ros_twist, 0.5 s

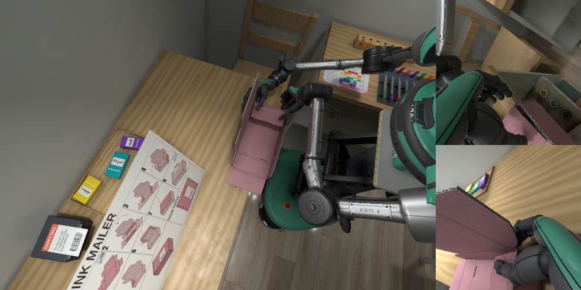R 480 -68 859, -16 97 -20, 95 9 -30, 26, tips 21 33 124, 23 79 125, 7 69 126, -10 41 65, -21 40 58. L 361 -92 869, 34 23 -91, 11 95 28, 66, tips 15 -4 125, 21 -83 125, 4 -87 125, -12 -89 122, -28 -93 108. Base. Camera 472 417 1570, 11 -36 -93, -93 -36 2

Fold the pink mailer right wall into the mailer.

right_twist: {linear: {x: 0.000, y: 0.000, z: 0.000}, angular: {x: 0.00, y: 0.00, z: 0.00}}
right_gripper: {position: 0.024}
right_thumb: {thumb_x: 0.000, thumb_y: 0.000, thumb_z: 0.000}
right_index: {index_x: 0.000, index_y: 0.000, index_z: 0.000}
right_middle: {middle_x: 0.000, middle_y: 0.000, middle_z: 0.000}
right_ring: {ring_x: 0.000, ring_y: 0.000, ring_z: 0.000}
right_little: {little_x: 0.000, little_y: 0.000, little_z: 0.000}
left_twist: {linear: {x: 0.002, y: -0.002, z: -0.033}, angular: {x: -0.08, y: 0.01, z: -0.01}}
left_gripper: {position: 0.047}
left_thumb: {thumb_x: 0.000, thumb_y: -0.017, thumb_z: 0.001}
left_index: {index_x: 0.000, index_y: 0.009, index_z: 0.000}
left_middle: {middle_x: 0.000, middle_y: 0.013, middle_z: 0.000}
left_ring: {ring_x: 0.000, ring_y: 0.026, ring_z: 0.000}
left_little: {little_x: 0.000, little_y: 0.025, little_z: 0.000}
cmd_vel: {linear: {x: 0.000, y: 0.000}, angular: {z: 0.000}}
